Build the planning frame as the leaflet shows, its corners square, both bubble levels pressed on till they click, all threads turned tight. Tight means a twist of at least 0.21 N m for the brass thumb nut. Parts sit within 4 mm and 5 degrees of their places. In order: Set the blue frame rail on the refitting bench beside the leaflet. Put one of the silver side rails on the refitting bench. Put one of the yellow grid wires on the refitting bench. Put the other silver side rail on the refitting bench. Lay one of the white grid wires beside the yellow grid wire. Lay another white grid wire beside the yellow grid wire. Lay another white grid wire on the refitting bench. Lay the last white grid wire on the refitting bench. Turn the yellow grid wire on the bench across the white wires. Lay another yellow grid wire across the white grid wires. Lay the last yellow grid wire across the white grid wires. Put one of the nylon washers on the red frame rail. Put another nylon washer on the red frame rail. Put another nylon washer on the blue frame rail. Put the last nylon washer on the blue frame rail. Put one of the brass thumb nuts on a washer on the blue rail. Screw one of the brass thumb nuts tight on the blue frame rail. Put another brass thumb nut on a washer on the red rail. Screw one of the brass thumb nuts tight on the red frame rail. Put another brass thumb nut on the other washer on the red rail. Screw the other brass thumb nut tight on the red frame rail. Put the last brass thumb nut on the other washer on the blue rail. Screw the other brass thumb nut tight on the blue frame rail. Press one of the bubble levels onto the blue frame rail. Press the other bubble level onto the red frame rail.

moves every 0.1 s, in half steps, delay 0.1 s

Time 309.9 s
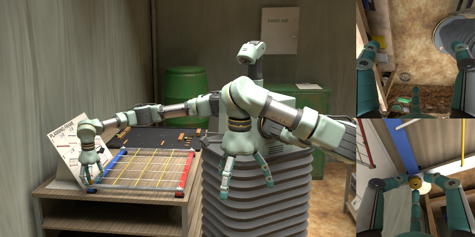C516 R399676628500600500562500422037t500474646i523514646m477513647e458611667 L538610471500600500457500590142t500582647i571459647m429459647e602579463

R501498504500346500500
R501498502500346500500
R503498501500346500500
R503498501500346500500
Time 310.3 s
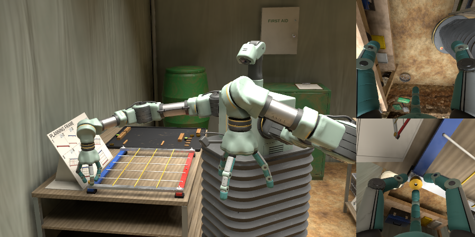C516 R398676628500600500600500496037t500474646i523514646m477513647e457609667 L538610471500600500457500590142t500582647i571459647m429459647e602579464

R502498499500346500500
R502498499498346501500
R503498501500346500500
R503496501500346500500
